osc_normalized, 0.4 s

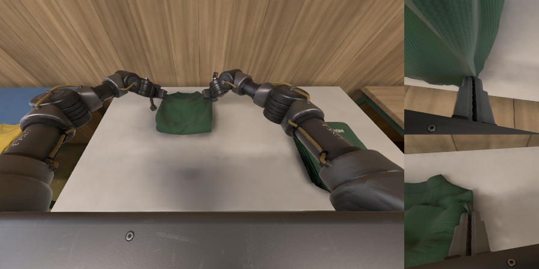R 783 -44 35, 62 16 -77, 25 -97 -1, 3. L 784 236 37, 63 -16 -76, 24 97 0, 2. Base. Head 0 55. Camera 122 0 581, 57 0 -82, 0 -100 0

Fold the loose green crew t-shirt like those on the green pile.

[-0.004, -0.006, 0.122, 0.007, -0.022, 0.143, 0.90, -0.007, 0.005, 0.118, -0.007, -0.020, -0.151, 1.00, 0.000, 0.000, 0.000, 0.000, 0.000]
